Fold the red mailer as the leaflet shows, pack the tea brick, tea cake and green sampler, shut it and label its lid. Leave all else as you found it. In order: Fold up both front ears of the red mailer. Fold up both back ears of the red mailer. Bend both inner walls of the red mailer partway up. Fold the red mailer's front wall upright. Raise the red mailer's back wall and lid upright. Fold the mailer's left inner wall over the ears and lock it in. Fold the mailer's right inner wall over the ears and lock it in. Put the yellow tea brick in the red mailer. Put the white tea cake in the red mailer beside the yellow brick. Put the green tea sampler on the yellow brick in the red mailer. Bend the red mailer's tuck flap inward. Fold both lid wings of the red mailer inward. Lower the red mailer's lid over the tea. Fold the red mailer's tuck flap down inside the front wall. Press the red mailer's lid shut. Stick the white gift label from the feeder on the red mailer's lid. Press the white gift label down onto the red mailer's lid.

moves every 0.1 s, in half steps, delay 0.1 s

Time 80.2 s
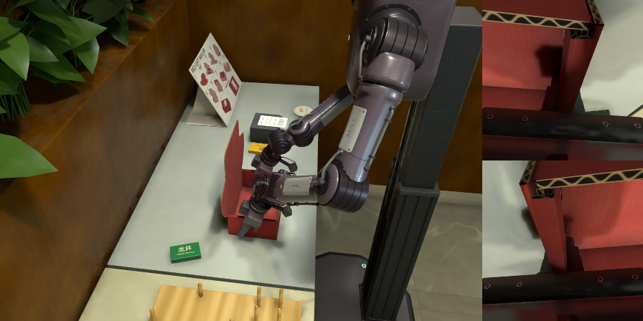C537 R501753549459591507482500402010e596660573 L491753491460591507483500402009e545648423

hold
hold
R500532500500500500521 L501524498501500504521
hold
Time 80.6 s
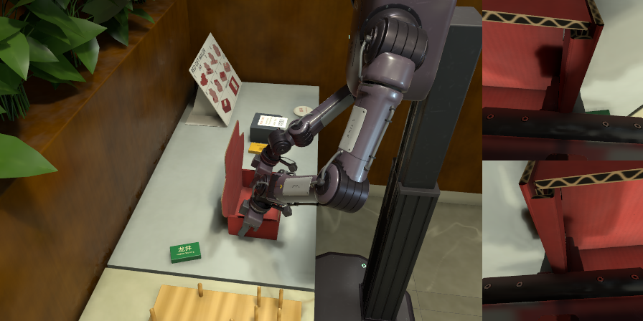C537 R501753549459591508482500402009e596660573 L491753491460591507483500402009e545648423

hold
hold
hold
hold
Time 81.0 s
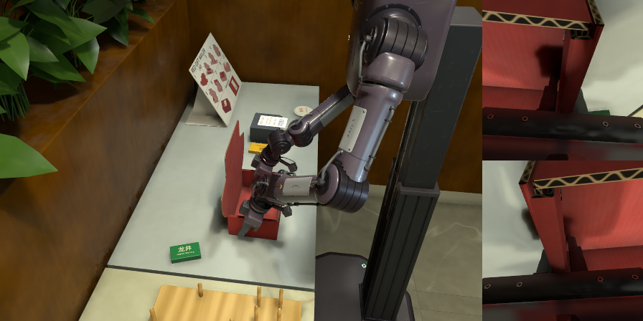C537 R501753548460591507482500402030e596660573 L491753491460591507483500402029e545648423

R496528501501500506503 L501520498499500504503
R496514501 L500506498
R495492503503500505505 L498486500499500504506
R495464503 L497456503
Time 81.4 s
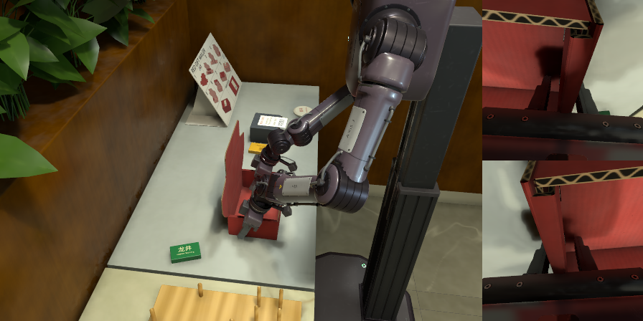C537 R501753548461592506482499402038e597660574 L491752491461592507482500402039e545648421

R498436500 L497430503
R510418498500500500500 L508420500500502502500
R516416498499500496504 L516420498499502496503e506478466
R520434499499502494500 L523434494498502492500
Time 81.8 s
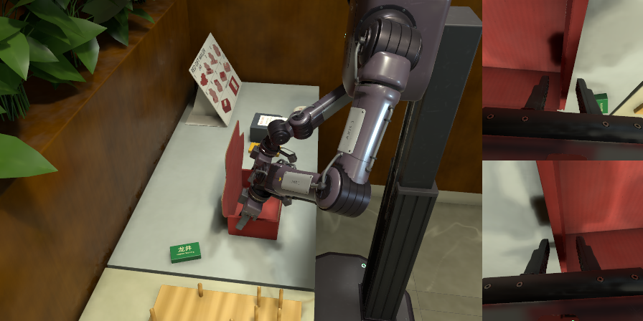C537 R501738548460592507482500402042e602658578 L492737491460591507482500402042e546644414

R526460504500502492506 L526452489498502490505
R532482519499502490500 L535468475499506490500
R534496537498504490505 L543476456499508490505
R537504555498504490500 L552482435499510488500
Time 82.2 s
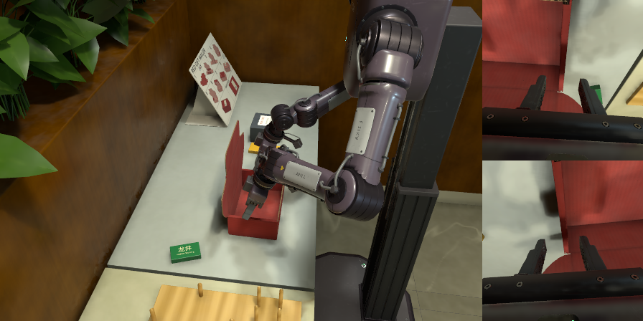C537 R507730551467594507481500402053e607656580 L498727487467594508478501402052e551639406

R539506573498504492506 L557486415499510488505
R540508593498504492500 L565490397499510490500e519414427
R541510611498504490506 L569492383499510490503
R542514632498504490500 L562496394499508490500
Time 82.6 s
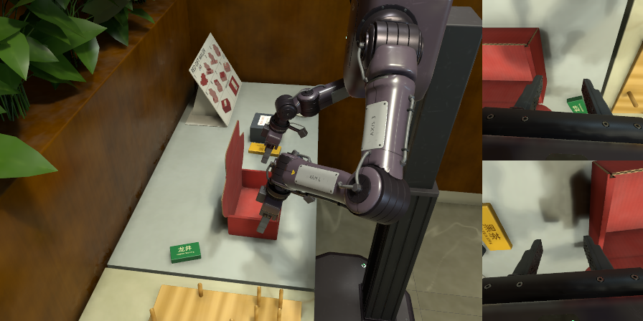C537 R515731569473596506478500403065e617653574 L512724466476597510471502404060e556621391

R545518643498504492500 L545498416498506492500
R543520629498504492500 L527500452499504496500
R532516603499502494500 L511500485
R518508563
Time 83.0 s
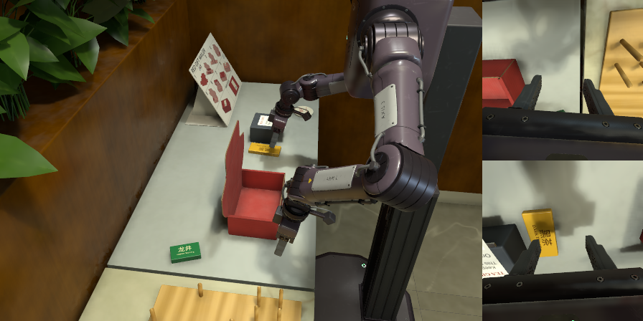C537 R524735597479598505475499403065e615655567 L520724451481598510467503406060e557610386

R508502523501500498503
R503500503
hold
hold
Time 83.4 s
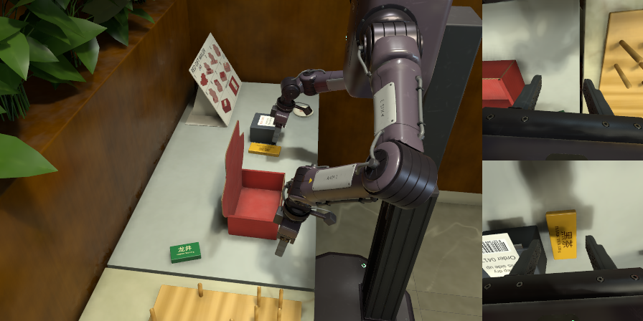C537 R526736602481598505475500403065e615655567 L520724451481598510467503406060e557610386

hold
hold
hold
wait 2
R505500503
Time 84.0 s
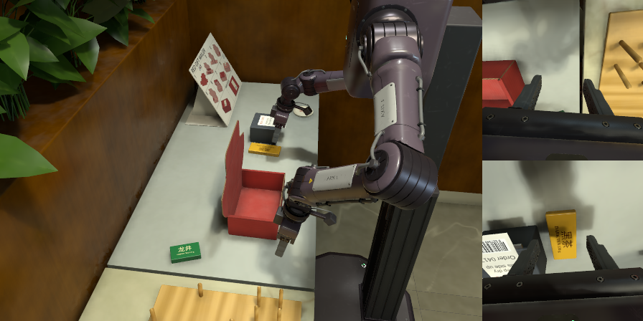C537 R526736602481598505475500403068e615655567 L520724451481598510467503406060e558610386

hold
hold
hold
R500526500499500502500
R498554499
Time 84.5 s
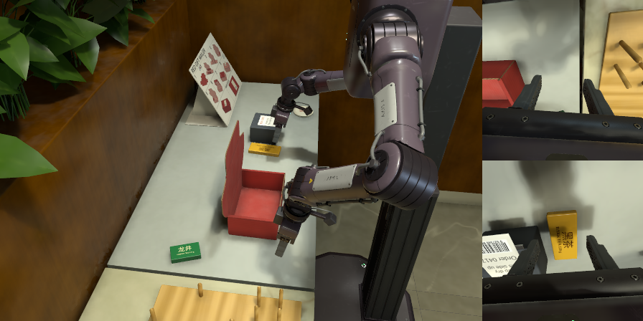C537 R526736602480598505475500403068e615655568 L520724451481598510467503406060e558610386

R496568499
R494570500
R492554502
R495532503
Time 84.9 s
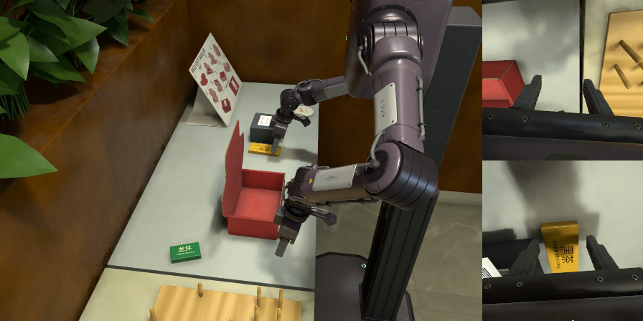C537 R525751602480598505475499403068e610657572 L520724451481598510467503406060e558610386

R498514500
R500504502
hold
R502498501500500502477
